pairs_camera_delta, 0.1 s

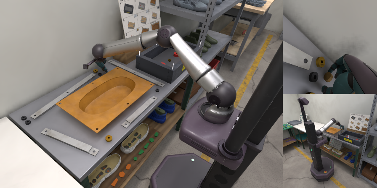R -237 -159 1213, 29 52 80, -63 -53 57, 22, tips 15 21 124, 15 73 126, 6 43 74, -10 40 66, -22 39 59. Base. Camera 1509, 7 -77 -64

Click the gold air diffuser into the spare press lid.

position x=+0 y=+1 z=-1 rotation rx=+7.4 ry=+5.7 rz=-6.1 grip=+1 thumb thumb_x=+0 thumb_y=-1 thumb_z=+0 index index_x=+0 index_y=+0 index_z=+0 middle middle_x=+0 middle_y=+0 middle_z=+0 ring ring_x=+0 ring_y=+0 ring_z=+0 little little_x=+1 little_y=-1 little_z=+0 | base forward=+0 left=+0 turn_left=+0.0
